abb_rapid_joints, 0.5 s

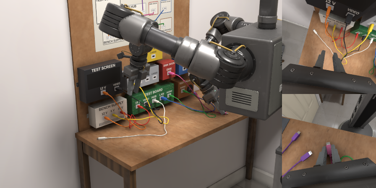R joints 93 25 -132 104 -69 23 145, 350 -290 16, -55 -18 -81, -32 95 0, 16. L joints 114 23 -111 113 -69 1 -7, 536 160 214, 26 -3 -96, -9 -100 0, 26. Torso joints 730. Base. Camera -489 1357 780, 60 -73 -35, -78 -63 -2
T_ROB_R: MoveAbsJ [92.7,24.6,-132.2,104.1,-69.1,23.0,144.6], vmax, fine, tool0;
T_ROB_R: g_MoveTo 15.9;
T_ROB_L: MoveAbsJ [114.1,23.5,-110.9,112.7,-69.4,1.1,-7.0], vmax, fine, tool0;
T_ROB_L: g_MoveTo 25.7;
Set_torso [729.9];
Set_base [0.0,0.0,0.0];

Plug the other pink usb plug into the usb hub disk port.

T_ROB_R: MoveAbsJ [92.2,24.6,-132.3,103.8,-68.6,22.2,144.6], vmax, fine, tool0;
T_ROB_R: g_MoveTo 7.9;
T_ROB_L: MoveAbsJ [114.1,23.3,-110.9,112.4,-69.4,1.3,-7.1], vmax, fine, tool0;
Set_torso [729.1];
